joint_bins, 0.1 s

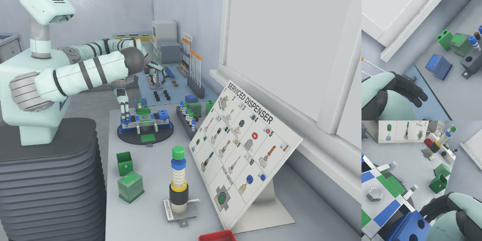R joints 114 20 -90 108 -121 134 -34, 335 -10 80, 0 0 -100, 5 -100 0, 48, tips 12 10 105, 18 70 105, 3 70 105. L joints 69 78 -47 125 90 -96 96, 504 242 133, 0 0 -100, -100 -4 0, 37, tips 13 -15 104, 18 -64 106, 4 -64 105. Torso joints 202. Base. Camera 384 -1005 544, 17 88 -45, 98 -19 -1

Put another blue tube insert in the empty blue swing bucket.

128 128 128 128 128 128 128 105 128 128 128 128 128 128 128 128 128 128 128 128 128 128 128 128 118 128 128 128 128 128 128 128 128 128 128 128 128 128
